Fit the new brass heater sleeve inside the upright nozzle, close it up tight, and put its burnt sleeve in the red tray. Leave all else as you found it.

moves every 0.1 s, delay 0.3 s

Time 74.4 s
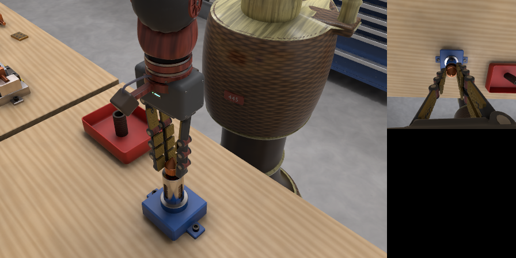C541 R492611358500600500431500572026e526473430

R499498502500559500500
R499498502500559500500
R499498502500559500500
R499498502500558500500
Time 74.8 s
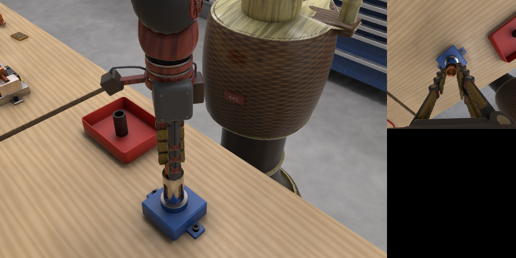C541 R492611358500600500503500600026e526473430

R499498503500558500500
R499498503500559500500
R500498503500559499500
R500498503500559499500
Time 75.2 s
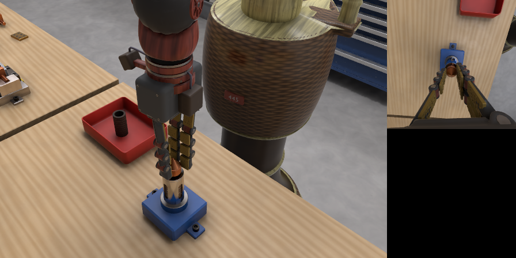C541 R492611358500600500568500574026e526473430

R500498503500559500500
R500498502500559500500
R500498502500558499500
R500498502500558499500
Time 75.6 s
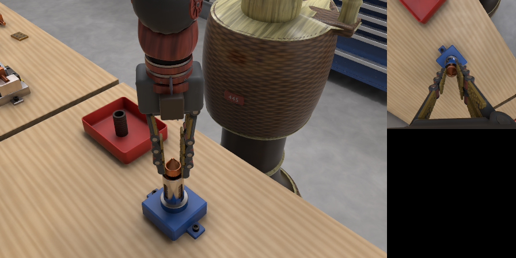C541 R492612358500600500599500490026e526473431

R500498502500559499500
R500498502500559499500
R500498502500559499500
R500498502500559499500
